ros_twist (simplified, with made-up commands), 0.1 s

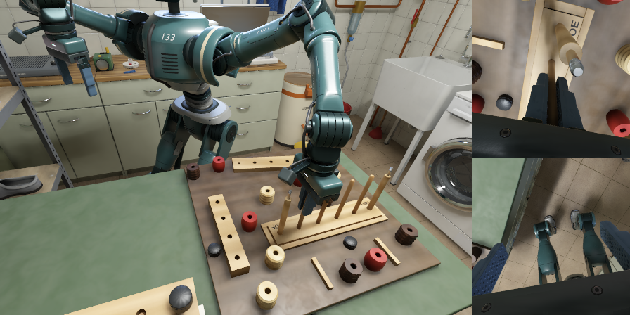R 416 21 269, 0 0 -100, 0 -100 0, 110. L 291 657 108, 0 1 -100, -60 -80 -1, 9. Base. Camera 706 734 544, -66 -44 -61, -58 81 4

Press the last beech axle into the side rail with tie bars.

right_twist: {linear: {x: 0.000, y: 0.000, z: 0.000}, angular: {x: 0.00, y: 0.00, z: 0.00}}
right_gripper: {position: 0.110}
left_twist: {linear: {x: 0.001, y: -0.003, z: -0.060}, angular: {x: 0.00, y: 0.00, z: 0.00}}
left_gripper: {position: 0.006}
cmd_vel: {linear: {x: 0.000, y: 0.000}, angular: {z: 0.00}}
